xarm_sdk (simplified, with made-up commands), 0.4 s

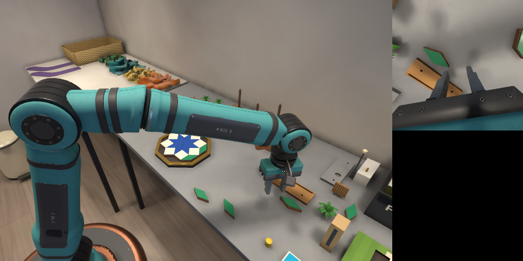R 762 -144 48, 0 1 -100, -98 22 1, 39. Base. Camera 387 -508 637, 25 77 -59, 94 -35 -5
arm.set_servo_cartesian([761.8, -143.7, 48.0, 179.7, 0.3, -102.6])
arm.set_gripper_position(302)
base.move(0.0, 0.0, 0.0)

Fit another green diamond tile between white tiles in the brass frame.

arm.set_servo_cartesian([795.6, -190.2, 34.5, 180.1, 0.1, -90.0])
base.move(0.1, -0.1, 0.0)
